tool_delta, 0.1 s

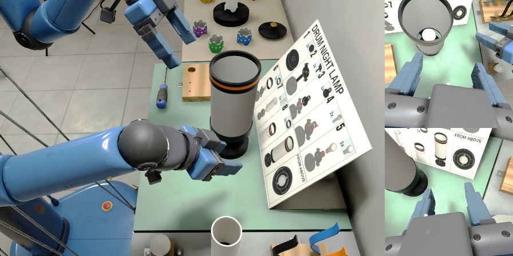R 44 547 355, 62 71 34, 48 -1 -88, 50. L -42 397 522, 52 82 -24, -34 -6 -94, 80. Base. Camera 1554, -4 78 62, 100 5 0

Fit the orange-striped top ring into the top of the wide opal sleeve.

done
